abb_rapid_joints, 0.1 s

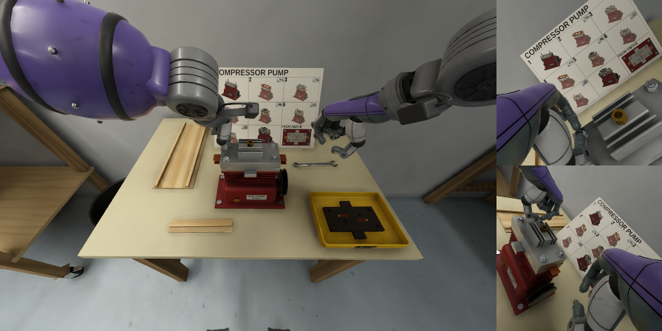R joints 135 70 -93 131 81 -64 35, 452 -174 232, 0 0 -100, 87 50 0, 9, tips 17 30 106, 17 65 108, 7 44 74, -10 40 66. L joints 141 34 -111 118 64 -70 89, 517 57 186, 0 0 -100, -100 3 0, 2, tips 19 -35 107, 18 -58 109, 7 -45 63, -11 -44 55. Torso joints 380. Base. Head 0 48. Camera 181 0 477, 67 0 -74, 0 -100 0
T_ROB_R: MoveAbsJ [134.9,70.3,-92.5,130.7,81.0,-63.8,35.0], vmax, fine, tool0;
T_ROB_R: g_MoveTo 9.2;
T_ROB_R: Set_thumb [17.1,29.9,106.5];
T_ROB_R: Set_index [17.5,64.6,108.1];
T_ROB_R: Set_middle [6.7,43.5,74.2];
T_ROB_R: Set_ring [-9.8,40.0,66.1];
T_ROB_L: MoveAbsJ [141.4,33.9,-110.7,118.0,63.7,-70.3,89.3], vmax, fine, tool0;
T_ROB_L: g_MoveTo 1.8;
T_ROB_L: Set_thumb [18.8,-34.5,106.5];
T_ROB_L: Set_index [18.4,-57.9,108.6];
T_ROB_L: Set_middle [6.7,-44.8,63.1];
T_ROB_L: Set_ring [-10.6,-43.6,55.3];
Set_torso [379.6];
Set_base [0.0,0.0,0.0];
Set_head [-0.1,47.9];

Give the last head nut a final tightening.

T_ROB_R: MoveAbsJ [134.9,70.3,-92.5,130.8,81.0,-63.8,35.0], vmax, fine, tool0;
T_ROB_R: Set_thumb [17.2,30.0,106.5];
T_ROB_R: Set_index [17.2,65.2,108.1];
T_ROB_R: Set_middle [6.6,43.6,74.4];
T_ROB_R: Set_ring [-9.8,40.0,66.2];
T_ROB_L: MoveAbsJ [140.7,37.7,-110.2,118.1,64.6,-62.2,75.0], vmax, fine, tool0;
T_ROB_L: g_MoveTo 0.5;
T_ROB_L: Set_thumb [19.2,-49.9,97.6];
T_ROB_L: Set_index [21.7,-41.7,97.9];
T_ROB_L: Set_ring [-10.7,-43.7,55.4];
Set_base [0.1,-0.1,0.0];
